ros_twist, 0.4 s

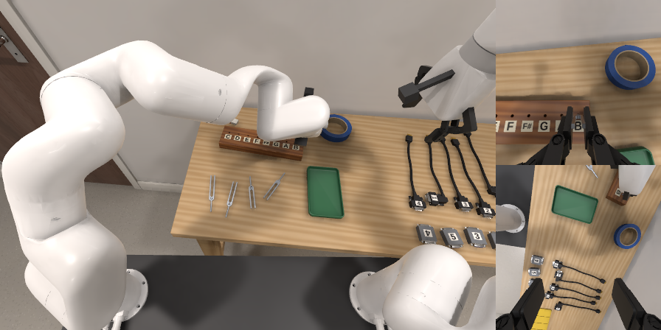R 362 -371 1096, 5 8 -100, 98 19 7, 89. L 503 -156 900, 56 -11 -82, -20 -98 0, 14. Camera -31 1 1495, 56 1 -83, 1 -100 0

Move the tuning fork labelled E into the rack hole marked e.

right_twist: {linear: {x: 0.000, y: 0.000, z: 0.000}, angular: {x: 0.00, y: 0.00, z: 0.00}}
right_gripper: {position: 0.089}
left_twist: {linear: {x: -0.001, y: 0.001, z: 0.056}, angular: {x: 0.00, y: 0.00, z: 0.00}}
left_gripper: {position: 0.000}
